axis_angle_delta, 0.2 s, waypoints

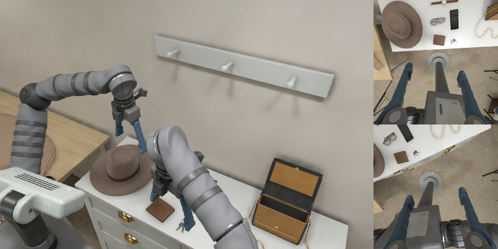R 315 -171 506, 0 0 -100, 0 -100 0, 124. L 425 143 506, 0 0 -100, 0 -100 0, 124. Camera -10 -525 1201, 58 52 -63, 67 -74 0

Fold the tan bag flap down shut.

right position: 0.9 -0.1 -0.6; rotation: 0.87 0.07 -0.48 4.7
left position: 0.0 0.0 0.0
